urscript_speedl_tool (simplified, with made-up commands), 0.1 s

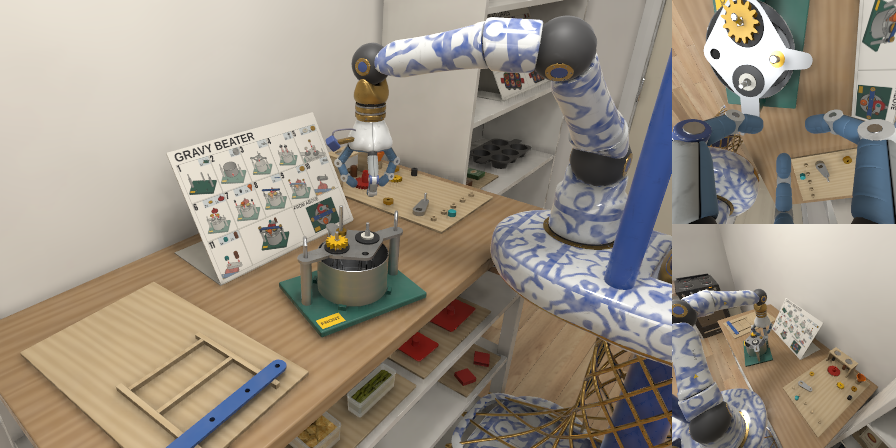R 67 443 979, 1 100 -1, -8 1 100, 51, tips 0 -33 134, 29 17 135, -29 17 134. Base. Camera 1526, 0 47 88, 100 0 0

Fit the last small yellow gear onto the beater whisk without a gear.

speedl(in_tool([-0.134, 0.200, 0.075, -0.02, -0.01, -0.69]), a=5)
rq_move(164)
set_thumb([0.000, 0.000, 0.000])
set_index([0.000, 0.000, 0.000])
set_middle([0.000, 0.000, 0.000])
set_base([0.000, 0.000, 0.00])
